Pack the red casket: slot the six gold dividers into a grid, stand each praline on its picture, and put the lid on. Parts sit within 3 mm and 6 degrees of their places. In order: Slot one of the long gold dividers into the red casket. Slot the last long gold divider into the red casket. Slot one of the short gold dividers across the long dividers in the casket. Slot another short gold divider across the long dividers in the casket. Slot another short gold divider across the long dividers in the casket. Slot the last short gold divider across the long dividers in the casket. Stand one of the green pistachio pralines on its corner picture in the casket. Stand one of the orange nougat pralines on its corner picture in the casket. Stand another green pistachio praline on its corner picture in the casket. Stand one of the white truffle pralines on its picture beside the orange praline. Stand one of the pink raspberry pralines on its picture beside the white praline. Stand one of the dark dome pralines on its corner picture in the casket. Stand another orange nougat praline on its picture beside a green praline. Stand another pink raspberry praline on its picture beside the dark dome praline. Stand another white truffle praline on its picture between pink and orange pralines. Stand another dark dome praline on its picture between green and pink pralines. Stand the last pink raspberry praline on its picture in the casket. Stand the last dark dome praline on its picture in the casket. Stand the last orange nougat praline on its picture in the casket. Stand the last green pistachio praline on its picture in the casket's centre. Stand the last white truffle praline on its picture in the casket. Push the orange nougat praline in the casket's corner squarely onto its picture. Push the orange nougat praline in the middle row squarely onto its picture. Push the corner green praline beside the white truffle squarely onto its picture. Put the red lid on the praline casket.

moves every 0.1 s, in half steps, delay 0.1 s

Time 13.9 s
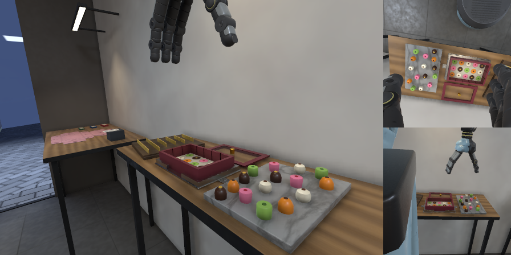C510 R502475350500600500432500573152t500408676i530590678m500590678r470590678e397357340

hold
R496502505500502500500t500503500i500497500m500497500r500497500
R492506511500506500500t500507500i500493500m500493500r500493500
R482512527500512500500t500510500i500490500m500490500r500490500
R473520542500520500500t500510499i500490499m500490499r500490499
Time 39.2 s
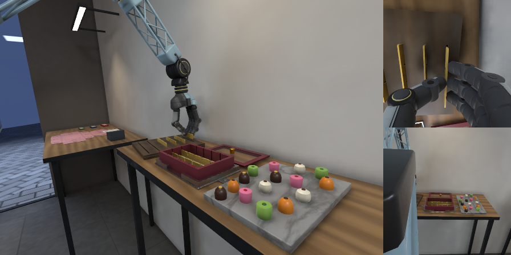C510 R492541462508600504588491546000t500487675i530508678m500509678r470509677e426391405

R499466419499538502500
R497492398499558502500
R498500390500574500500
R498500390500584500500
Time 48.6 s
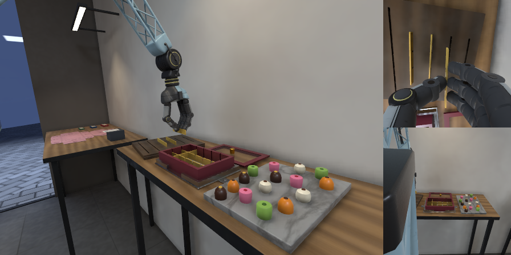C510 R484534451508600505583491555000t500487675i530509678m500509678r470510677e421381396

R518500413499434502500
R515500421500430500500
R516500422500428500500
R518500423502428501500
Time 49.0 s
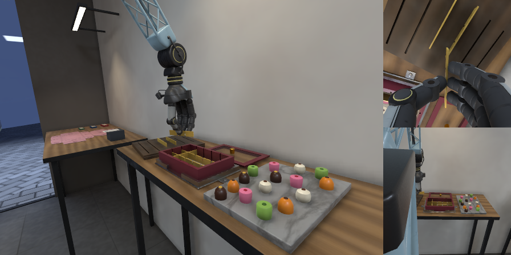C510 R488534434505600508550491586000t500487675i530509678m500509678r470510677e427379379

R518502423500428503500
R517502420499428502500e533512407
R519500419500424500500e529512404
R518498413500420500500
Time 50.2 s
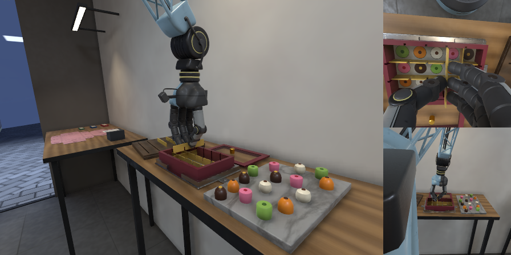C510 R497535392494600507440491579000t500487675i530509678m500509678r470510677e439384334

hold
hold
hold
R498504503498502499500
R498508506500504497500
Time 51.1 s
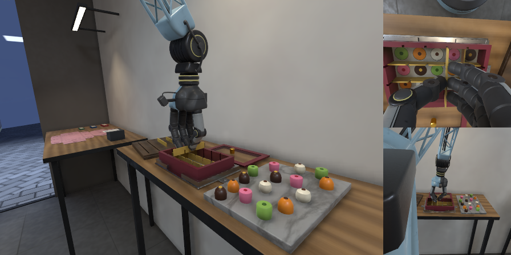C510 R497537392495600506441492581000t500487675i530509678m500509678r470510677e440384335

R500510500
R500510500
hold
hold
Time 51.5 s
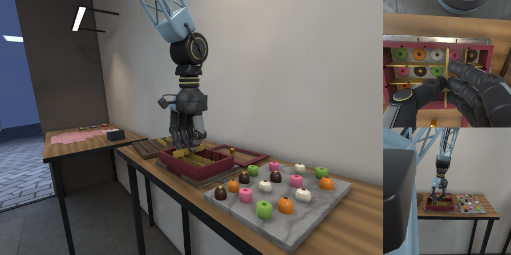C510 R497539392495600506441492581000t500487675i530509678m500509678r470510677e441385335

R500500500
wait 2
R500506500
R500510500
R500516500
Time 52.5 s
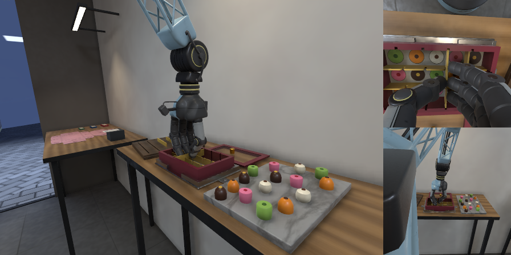C510 R497544392495600506441492581000t500487675i530509678m500509678r470510677e443388336

R500510500t500507497i500497499m500496498r500497499
R500506500t500502499i500499500m500499500r500499500
Rt500499500i500501500m500501500r500501500
hold
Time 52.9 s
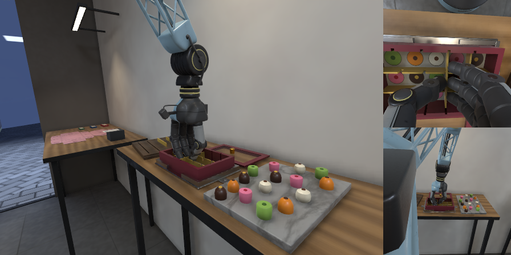C510 R497546392495600506441492581000t500487676i530509678m500510678r470510678e444389337

Rt500499500i500501500m500501500r500501500
Rt500499500i500501500m500501500r500501500
Rt500497500i500503500m500503500r500503500
Ri500504500
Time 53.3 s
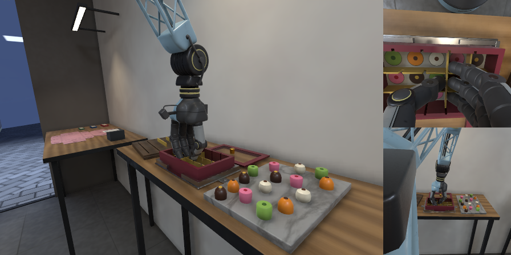C510 R497546392495600506441492581002t500485676i530510678m500511678r470512678e444389337

hold
Rt500500499i500503500
Rt500501500
hold
hold
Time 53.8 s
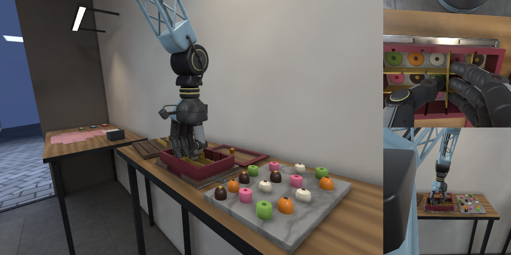C510 R497546392495600506441492581006t500484675i530514678m500513678r470514678e444389337

R500488500
R499474502t500499500i500501500m500501500r500502500
R495454514t500496500i500505500m500505500r500505500
R488446529500504500500i500504500r500504500
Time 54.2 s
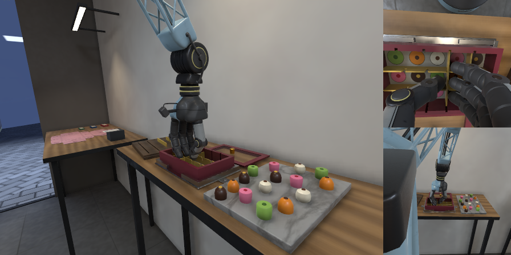C510 R497544392495600506441492581006t500484676i530515678m500514678r470514678e443388336

R479460557500516500500
R470484580499534502500m500501500
R466498592500554500500t500499500
R467500590500572500500
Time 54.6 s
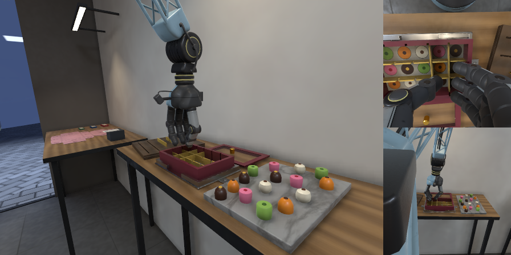C510 R493536402496600507451492587014t500480676i530518678m500518678r470518678e438382343

R467498583500578500500
R469500577500576500500
R472502574501574498500
R471498571501572498500
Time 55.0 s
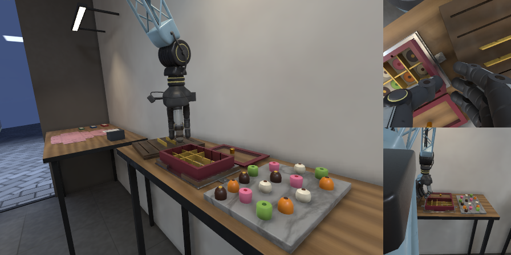C510 R486536419499600508500492600015t500480676i530519678m500518678r470518678e433379361

R473498570500570500500
R474500568500568500500
R475500566500568500500
R475498566501568498500
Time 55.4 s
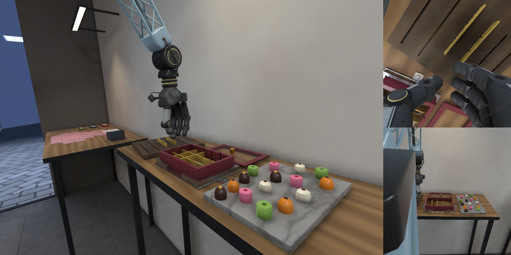C510 R481536434504600507548492587015t500480676i530519678m500518678r470518678e426377378

R475500566501568498500
R476502565500562500500
R479506554498544499500
R483510542498524499500
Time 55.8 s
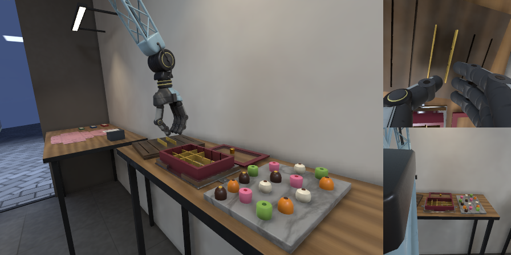C510 R476537447507600505582492556015t500480676i530519678m500518678r470518678e417378393

R490514527500510500500
R495514514
Re508504499
hold
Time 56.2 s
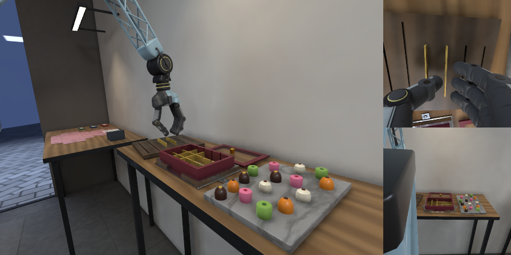C510 R474539453507600504588492546015t500480676i530519678m500518678r470518678e415380400

R500500500
hold
hold
R500504500
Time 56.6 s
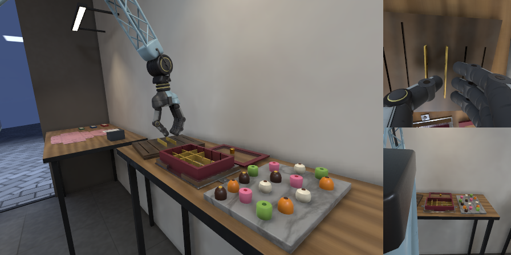C510 R474539454507600504588492546015t500480676i530519678m500518678r470518678e416380400

R500510500
R500520500
R500524500
R500524500
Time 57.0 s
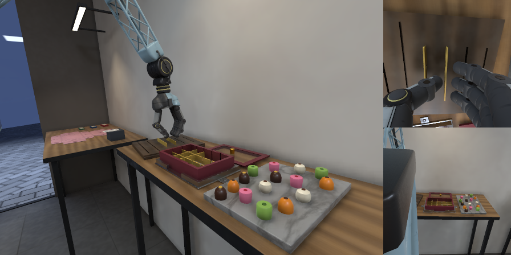C510 R474542454507600504588492546015t500480676i530519678m500518678r470518678e417381401

R500520500t500502500i500498500m500498500r500499500
R500516500t500505500i500495500m500494500r500496500
R501510498
Rt500505500i500495500m500494500r500496500
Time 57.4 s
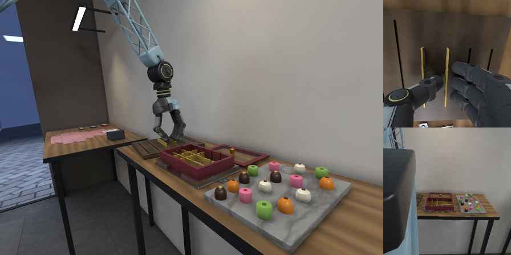C510 R474546454507600504588492546009t500482676i530516678m500515678r470516678e419384403

Rt500505500i500495500m500494500r500496500
Rt500505500i500495500m500494500r500496500
Rt500505500i500495500r500496500
Rt500499500i500496500m500499499r500496500
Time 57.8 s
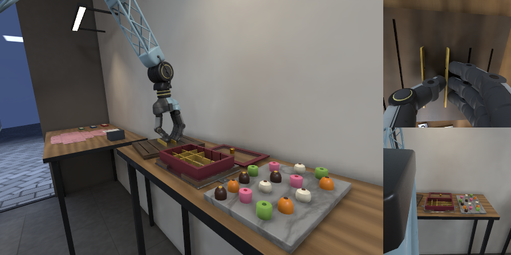C510 R474546454507600504588492546000t500487676i530511678m500510679r470512678e419384403

Ri500499500r500495501
Rt500505498i500498499m500495498r500499499
R498494499t500510496i500497498m500494498r500499498
R498480499t500513495i500495498m500493498r500498498
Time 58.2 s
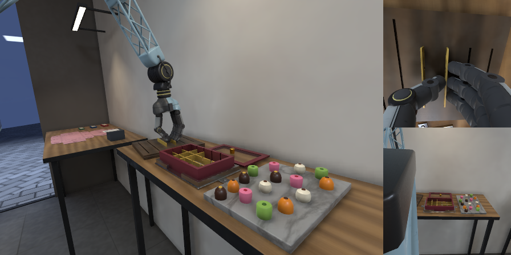C510 R474546454507600504588492546000t500486676i530509678m500509678r470509678e419384403

R502458494500498500500i500495498
R507436480500496500500t500510496
R520440457500486500500r500495498
R530466430500470500500
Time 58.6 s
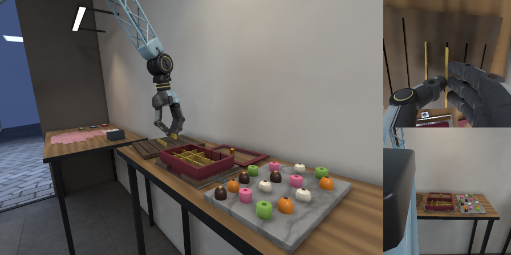C510 R475537451507600504587492548000t500488676i530509678m500509679r470511678e416380398

R537492415500454500500
R535500417500444500500
R531500423500438500500
R531500428499436502500
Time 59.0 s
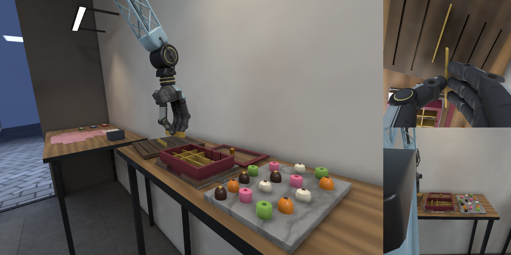C510 R481534435506600506567491574000t500488676i530509678m500509679r470510678e421376384

R533502427499434502500
R533500427500434503500
R531500423502434501500
R533500422500432500500
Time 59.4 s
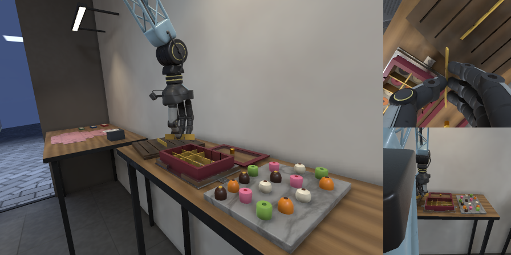C510 R488534420502600508526492596000t500488676i530509678m500509679r470510678e429377368

R533500422500430500500
R536500419499426502500e534522405
R538500413500424500500e531526403
R537500415500428500500
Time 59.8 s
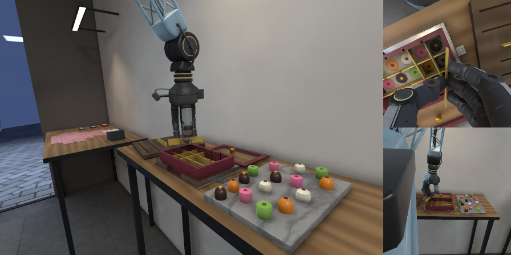C510 R495534404498600508476492597000t500488676i530509678m500509679r470510678e435380350

R533500420500438500500
R528502433500458500500
R525506444500478500500
R515508464
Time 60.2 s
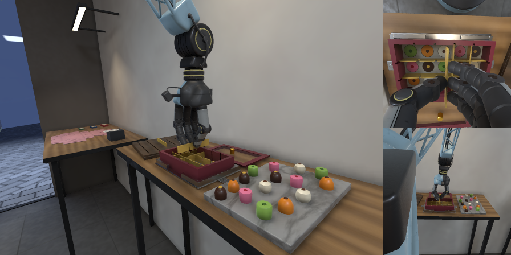C510 R501535388495600507442492581000t500488676i530509678m500509679r470510678e439384333

R508510479
R504508491
R502504497
hold
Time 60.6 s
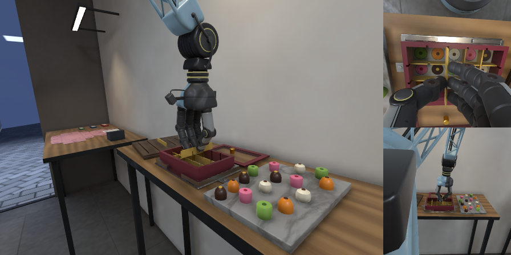C510 R503536384495600507441492580000t500488676i530509678m500509679r470510678e440386330

hold
R499502502502502501500
R499506502503504502500
R499506502503504502500
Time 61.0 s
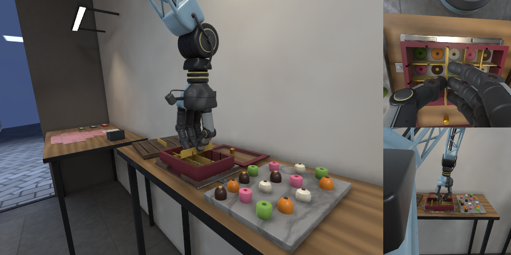C510 R503537384495600507442491581000t500488676i530509678m500509679r470510678e440386330

R500504500
R500506500
R500508500
R500510500
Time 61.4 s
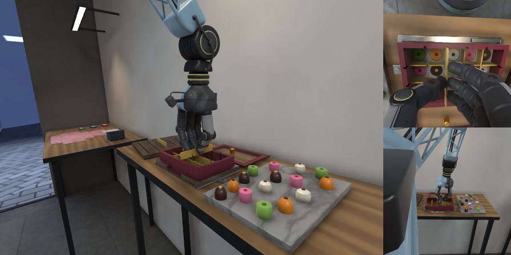C510 R503538384494599508443490581000t500488676i530509678m500509679r470510678e441387329

R500510500
hold
hold
R499500502
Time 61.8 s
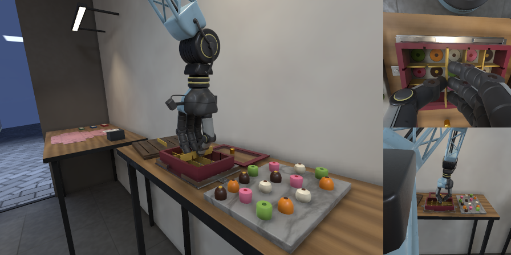C510 R503540384494599508443490581000t500488676i530509678m500509679r470510678e442388329

hold
hold
R500504500
R500510500
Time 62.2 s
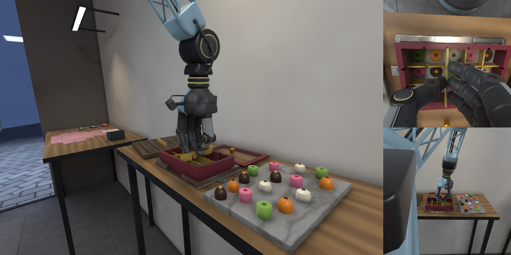C510 R503540384494599508443490581000t500488676i530509678m500509679r470510678e442388329

R500516500
R500520500
R500522500
R500520500
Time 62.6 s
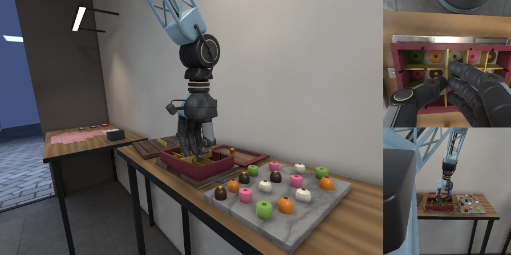C510 R503543385494599508443490581000t500488676i530509678m500509679r470510678e444389330

R501516498
R500512500t500507497i500496498m500495498r500496498
Rt500502499i500499499m500498499r500499499
Rt500499500i500501500m500501500r500501500
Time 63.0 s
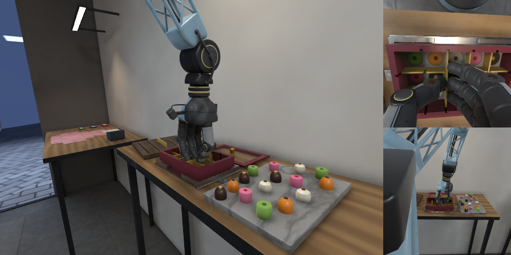C510 R503546384494599508443490581000t500488676i530509678m500509679r470510678e446391330

hold
Rt500499500i500501501m500501500r500501500
Rt500499500i500502501m500501500r500501500
Rt500497500i500504501m500503500r500503500
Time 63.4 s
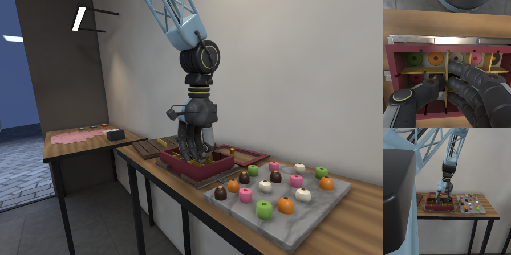C510 R503546384494599508443490581001t500486676i530509678m500511679r470512678e446391330

Rt500496500i500506500m500504500r500504500
Rt500497500i500506500m500503500r500503500
Rt500499500i500506500r500501500
Ri500505501r500499500
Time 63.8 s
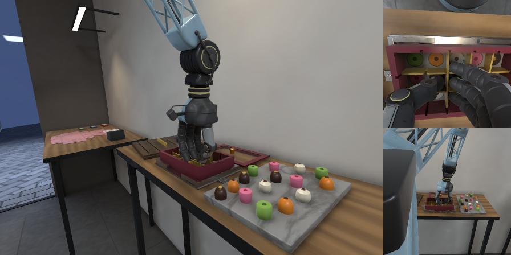C510 R503546384494599508443490581008t500483676i530513677m500514679r470515678e446391330

hold
hold
R500486500
R498470503t500499500i500505501m500502500r500501500
R490452517500502500500t500497500i500506501m500504499r500504500
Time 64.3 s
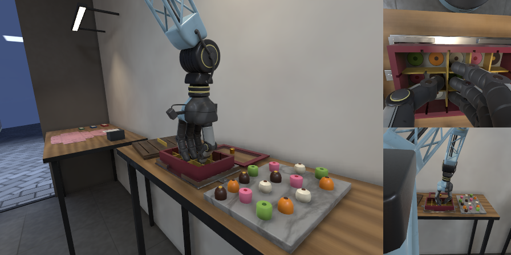C510 R503545384494599508443490581008t500483676i530516678m500514679r470514678e445391330

R478448536500506500500i500503500
R462464564500520500500i500500499
R450486583500536500500
R445500589499554502500i500498500
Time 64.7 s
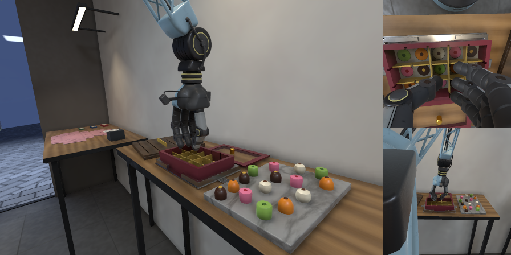C510 R497536394495599509450490586015t500480676i530519678m500518678r470518678e440384334

R449500584499566502500
R452498577500570500500
R456498572498568499500
R458500569498566499500
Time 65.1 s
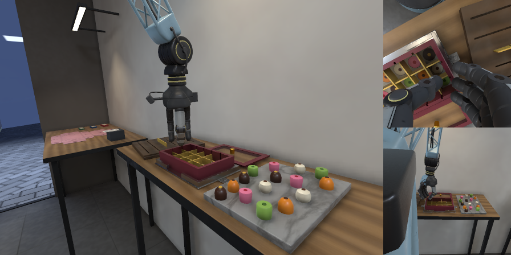C510 R487536410499599510493490599015t500480676i530518678m500518678r470518678e434379351

R459500567500564500500
R462500564500560500500
R463498559500558500500
R461500561500558500500
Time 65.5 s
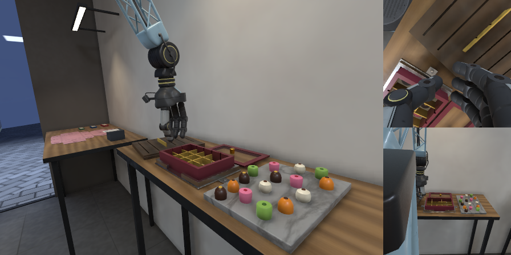C510 R479536424503600509537491593015t500480676i530518678m500518678r470518678e426375368

R463500562500560500500
R463500562500560500500
R463498562497558500500
R462500564497556500500
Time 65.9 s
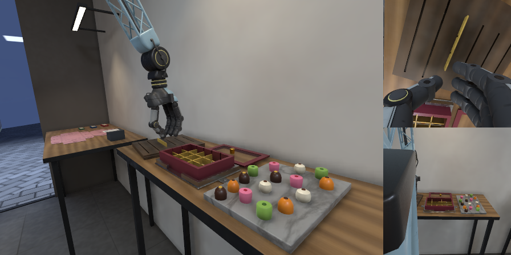C510 R472536436506600507571491569015t500480676i530518678m500518678r470518678e418374383

R467504558500544500500
R472510547500530500500
R483512530500514500500
R488514519
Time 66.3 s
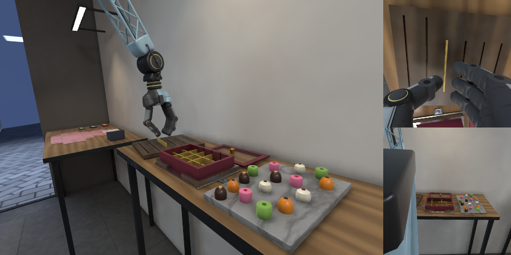C510 R465537447507600504588492547015t500480676i530518678m500518678r470518678e410375396

R494510508
hold
hold
R500506500
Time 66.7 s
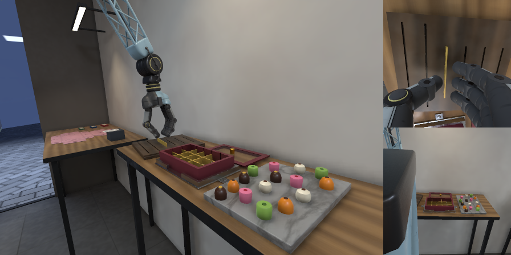C510 R464539449507600504588492547015t500480676i530518678m500518678r470518678e410376399

R500512500
R501520498
R500522500
R500524500
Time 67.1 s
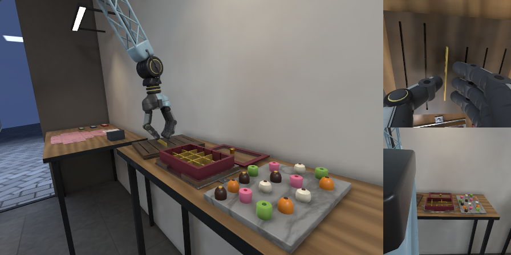C510 R464542449507600504588492547015t500480676i530518678m500518678r470518678e411377400

R500522500t500503499i500498500m500498500r500499500
R500516500t500506499i500495500m500495500r500495500
R500508500t500506500i500495500
Rt500505500i500495500m500495500r500495500
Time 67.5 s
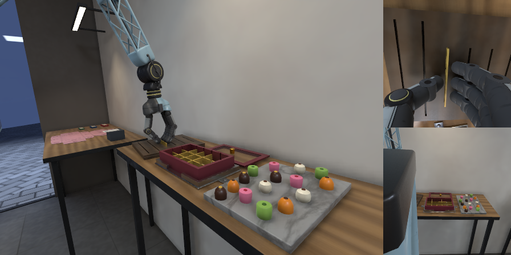C510 R464546449507600504588492547009t500483676i530515678m500516678r470516678e413380402

Rt500505500i500495500m500495500r500495500
Rt500505500i500495500m500495500r500495500
Rt500505500i500495500m500495500r500495500
Rt500502499i500499499m500499499r500499499
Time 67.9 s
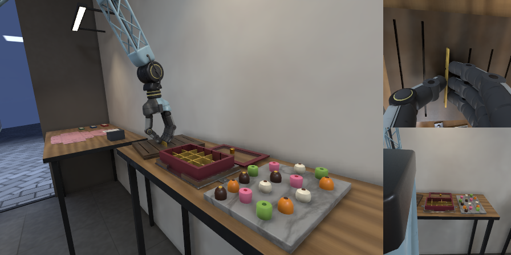C510 R464546449507600504588492547000t500487676i530510679m500511678r470511678e413380402

Rt500505497i500497498m500498498r500498498
Rt500509496i500496498m500496498r500497498
R500492500t500510495i500495498r500496498
R500474500r500495499
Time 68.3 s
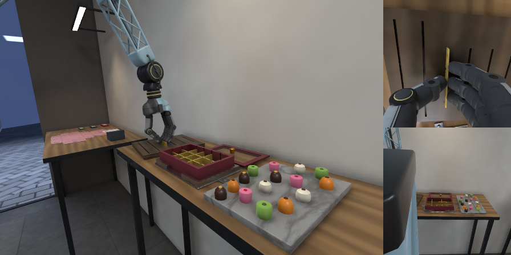C510 R464546449507600504588492547000t500488676i530510678m500510678r470511678e413380402

R506454489500498500500t500509496m500495498
R516438472500494500500i500494498
R531444448500484500500r500495498
R545468427500468500500e513480442
